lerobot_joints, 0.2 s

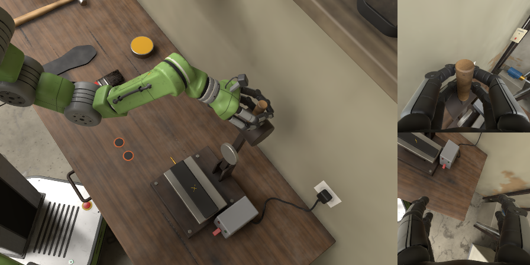R joints 17 24 17 96 151 144 139, 624 -240 304, 46 33 -82, 87 -34 35, 126, tips 18 -74 147, 18 74 147, -18 74 147, -18 -74 147. L joints 2 9 43 86 28 -87 119, 723 211 430, 91 -1 -42, 3 -100 8, 0, tips 19 5 146, 18 -7 146, -18 -6 147, -18 7 146. Torso joints 787. Camera 547 -252 1248, 3 43 -90, 98 15 10
{"right_j1.pos": 16.5, "right_j2.pos": 24.1, "right_j3.pos": 16.6, "right_j4.pos": 96.1, "right_j5.pos": 151.3, "right_j6.pos": 144.4, "right_j7.pos": 138.9, "right_grip.pos": 100, "right_thumb_x.pos": 18.4, "right_thumb_y.pos": -73.8, "right_thumb_z.pos": 146.7, "right_index_x.pos": 18.4, "right_index_y.pos": 73.6, "right_index_z.pos": 146.7, "right_middle_x.pos": -18.4, "right_middle_y.pos": 73.6, "right_middle_z.pos": 146.7, "right_ring_x.pos": -18.4, "right_ring_y.pos": -73.6, "right_ring_z.pos": 146.7, "left_j1.pos": 2.1, "left_j2.pos": 9.0, "left_j3.pos": 43.5, "left_j4.pos": 86.2, "left_j5.pos": 27.8, "left_j6.pos": -87.3, "left_j7.pos": 118.7, "left_grip.pos": 0, "left_thumb_x.pos": 18.5, "left_thumb_y.pos": 4.6, "left_thumb_z.pos": 146.5, "left_index_x.pos": 18.4, "left_index_y.pos": -6.7, "left_index_z.pos": 146.3, "left_middle_x.pos": -18.4, "left_middle_y.pos": -5.9, "left_middle_z.pos": 147.4, "left_ring_x.pos": -18.4, "left_ring_y.pos": 7.5, "left_ring_z.pos": 146.5, "t1.pos": 786.8}

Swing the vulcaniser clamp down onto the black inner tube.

{"right_j1.pos": 16.4, "right_j2.pos": 24.3, "right_j3.pos": 16.6, "right_j4.pos": 95.9, "right_j5.pos": 151.4, "right_j6.pos": 144.2, "right_j7.pos": 139.0, "right_grip.pos": 100, "right_thumb_x.pos": 18.4, "right_thumb_y.pos": -73.8, "right_thumb_z.pos": 146.7, "right_index_x.pos": 18.4, "right_index_y.pos": 73.6, "right_index_z.pos": 146.7, "right_middle_x.pos": -18.4, "right_middle_y.pos": 73.6, "right_middle_z.pos": 146.7, "right_ring_x.pos": -18.4, "right_ring_y.pos": -73.6, "right_ring_z.pos": 146.7, "left_j1.pos": 0.2, "left_j2.pos": 1.6, "left_j3.pos": 44.2, "left_j4.pos": 94.6, "left_j5.pos": 29.7, "left_j6.pos": -84.9, "left_j7.pos": 110.0, "left_grip.pos": 0, "left_thumb_x.pos": 18.5, "left_thumb_y.pos": -7.3, "left_thumb_z.pos": 140.5, "left_index_x.pos": 18.4, "left_index_y.pos": 7.7, "left_index_z.pos": 138.9, "left_middle_x.pos": -18.4, "left_middle_y.pos": 11.6, "left_middle_z.pos": 138.6, "left_ring_x.pos": -18.4, "left_ring_y.pos": -8.5, "left_ring_z.pos": 138.5, "t1.pos": 786.8}
